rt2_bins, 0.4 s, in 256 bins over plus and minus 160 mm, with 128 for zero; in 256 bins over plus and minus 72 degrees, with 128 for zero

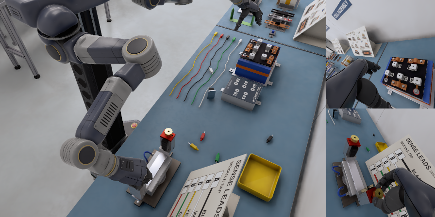R 486 -369 174, 0 -1 -100, 72 69 -1, 19, tips 17 29 124, 23 63 125, 5 63 125, -10 43 56, -22 42 51. L 441 510 231, 8 1 -100, -59 -81 -6, 96, tips 15 12 123, 21 -106 124, 4 -106 125, -13 -107 122, -28 -104 102. Base. Camera 754 -587 902, -38 52 -76, 81 59 -1

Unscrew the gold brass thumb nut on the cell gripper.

0 128 128 128 128 128 207 243 128 128 128 128 128 128 128 128 128 128 128 128 128 128 128 128 128 128 128 128 128 0 128 128 128 128 128 128 128 128 128 128 128 128 128 128 128 128 128 128
